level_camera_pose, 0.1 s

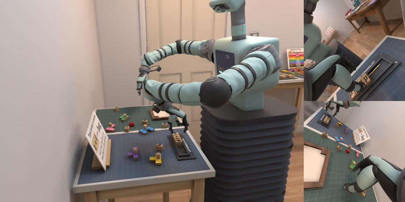R -70 374 1321, -1 100 -1, -50 -1 -87, 26, tips 13 13 105, 13 66 106, 5 36 62. L 95 423 887, 0 100 0, -99 0 -10, 26, tips 13 -13 104, 13 -66 105, 5 -36 61. Base. Camera 497, -1 31 95, 100 4 0
R483593580499600499450499413026t500500500i500500500m500500500 L524606472500600500401500490026t500500500i500500500m500500500 B500500500

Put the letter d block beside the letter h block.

R483594580500600499450499413027 L524602471500600500401500489027i500499500m500500501
